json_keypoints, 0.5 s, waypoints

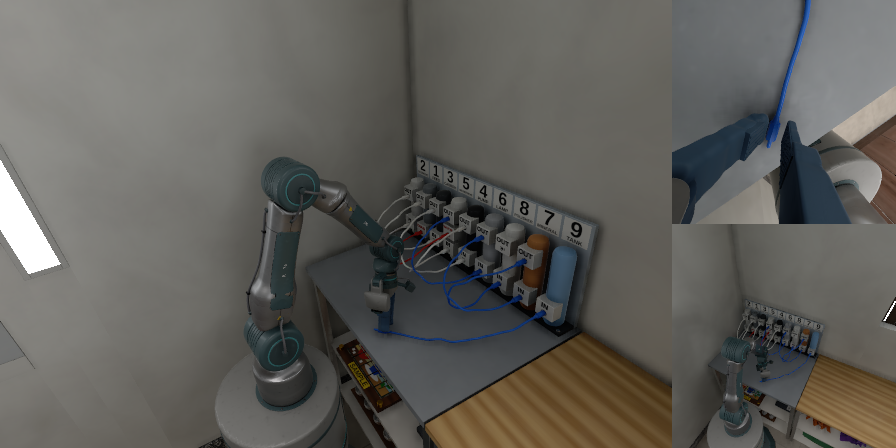R 353 -4 32, -23 -19 -95, -70 -64 30, 21. Base. Camera -55 -765 867, 33 82 -48, 89 -43 -13
{"arm": {"points": [380.8, 19.3, 146.6, 367.1, 9.0, 26.1, 338.3, -17.2, 38.5]}, "base": [0.0, 0.0, 0.000]}

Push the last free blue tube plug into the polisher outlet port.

{"arm": {"points": [378.1, 17.2, 127.5, 364.5, 6.4, 7.0, 335.8, -20.0, 19.6]}, "base": [-0.1, 0.0, 0.000]}
